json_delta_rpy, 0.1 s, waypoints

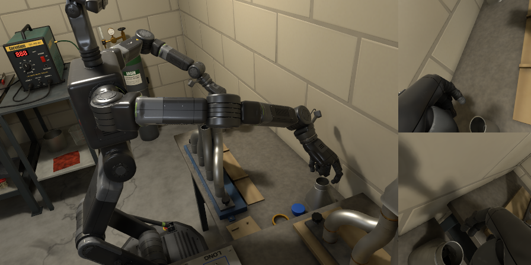R 634 -405 143, 0 0 -100, 40 -92 0, 65, tips 15 7 124, 24 87 125, 6 87 125, -10 40 66, -22 39 59. L 492 227 145, 1 1 -100, -69 72 0, 36, tips 14 -11 124, 14 -82 126, 7 -44 74, -10 -41 66, -21 -39 60. Base. Camera 69 -1062 876, 19 82 -53, 94 -31 -13

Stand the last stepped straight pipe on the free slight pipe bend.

{"right": {"position": {"x": -0.4, "y": -0.9, "z": -0.5}, "grip": 0.69, "thumb": {"thumb_x": -0.1, "thumb_y": -0.1, "thumb_z": 0.0}, "index": {"index_x": 0.0, "index_y": -0.2, "index_z": 0.0}, "middle": {"middle_x": 0.0, "middle_y": 0.2, "middle_z": 0.0}, "ring": {"ring_x": 0.1, "ring_y": 0.1, "ring_z": -0.5}, "little": {"little_x": 0.1, "little_y": -0.3, "little_z": 0.1}}, "left": {"position": {"x": 10.2, "y": 10.6, "z": -26.6}, "rotation": {"roll": 0.0, "pitch": 0.1, "yaw": 0.7}, "thumb": {"thumb_x": 0.1, "thumb_y": 0.3, "thumb_z": 0.0}, "index": {"index_x": 0.0, "index_y": -0.2, "index_z": 0.0}, "middle": {"middle_x": 0.0, "middle_y": 0.0, "middle_z": 0.1}, "ring": {"ring_x": 0.0, "ring_y": -0.2, "ring_z": -0.6}, "little": {"little_x": 0.2, "little_y": 0.0, "little_z": 0.0}}, "base": {"forward": -0.9, "left": 0.0, "turn_left": 0.0}}
